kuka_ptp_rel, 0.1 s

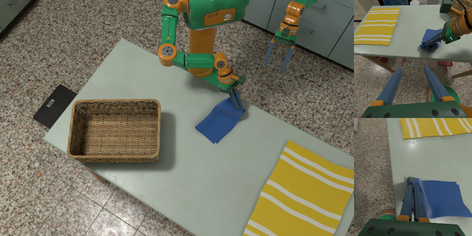R joints 83 24 -90 100 -125 67 53, 468 -3 856, 51 26 -82, 48 -88 3, 4. L joints 67 80 -46 134 -92 69 20, 378 166 960, 53 -37 -76, -57 -82 0, 60. Torso joints 718. Camera 1056 -362 2274, -39 6 -92, 23 97 -3

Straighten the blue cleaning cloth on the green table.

R: PTP_REL {A1 0.43, A2 0.43, A3 1.72, A4 -0.10, A5 1.23, A6 1.54, A7 -1.56}
R: GRIP(6.3)
